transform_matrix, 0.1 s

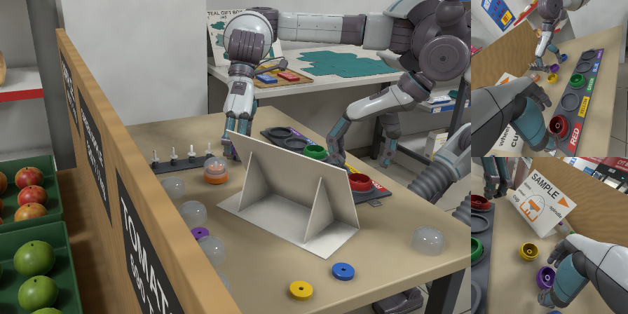R 779 -22 35, 0 0 -100, 65 76 0, 67, tips 21 14 153, 30 102 154, 5 102 154. L 612 230 83, 0 0 -100, -77 64 0, 68, tips 21 -14 153, 30 -101 155, 6 -102 155. Base. Camera 1214 885 477, -38 -82 -43, -91 42 1
right matrix: -0.764 0.645 -0.003 0.779 0.645 0.764 -0.001 -0.022 0.001 -0.003 -1.000 0.035; gripper: 0.067; thumb: 0.021 0.014 0.153; index: 0.030 0.102 0.154; middle: 0.005 0.102 0.154
left matrix: -0.636 -0.771 0.000 0.612 -0.771 0.636 -0.001 0.230 0.001 0.000 -1.000 0.083; gripper: 0.068; thumb: 0.021 -0.014 0.153; index: 0.030 -0.101 0.155; middle: 0.006 -0.102 0.155
base: 0.000 0.000 0.000

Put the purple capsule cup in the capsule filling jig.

right matrix: -0.764 0.645 -0.002 0.779 0.645 0.764 -0.001 -0.022 0.000 -0.002 -1.000 0.026; gripper: 0.052; thumb: 0.021 0.024 0.153; index: 0.030 0.093 0.154; middle: 0.005 0.094 0.154
left matrix: -0.636 -0.771 0.000 0.612 -0.771 0.636 -0.001 0.230 0.001 -0.001 -1.000 0.083; thumb: 0.022 -0.013 0.153; middle: 0.006 -0.103 0.155
